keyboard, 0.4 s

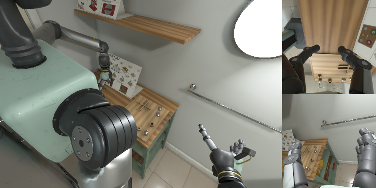R 323 459 258, 32 21 92, 90 25 -37, 126, tips 0 -75 145, 23 74 147, 0 74 147, -23 74 147. L -237 674 799, -2 100 -3, 64 4 77, 41, tips 0 30 145, 23 -102 129, 0 -29 146, -23 -103 129. Base. Camera 851, 3 68 73, 100 -4 0

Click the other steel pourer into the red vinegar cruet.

L> d78 f18 s81 q7
